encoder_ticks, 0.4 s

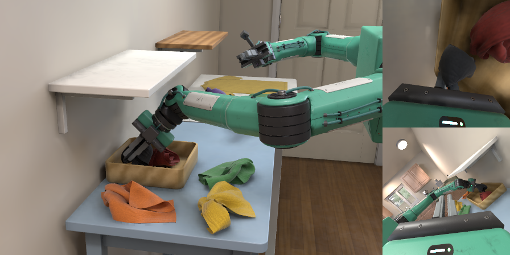R joints 83 67 -86 126 22 19 97, 509 -106 1095, 25 96 13, 84 -15 -52, 8. L joints 84 45 -93 91 45 -63 -27, 779 289 869, 68 13 -72, -73 0 -69, 7. Torso joints 537. Base. Camera 376 1408 1328, 19 -93 -31, -98 -21 1
2991,2811,1066,3479,2299,2260,3146,8,3008,2554,991,3084,2555,1329,1736,7,537,0,0,2048

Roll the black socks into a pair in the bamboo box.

2991,2811,1066,3479,2299,2260,3146,9,2989,2535,988,3044,2551,1346,1730,5,537,0,0,2048
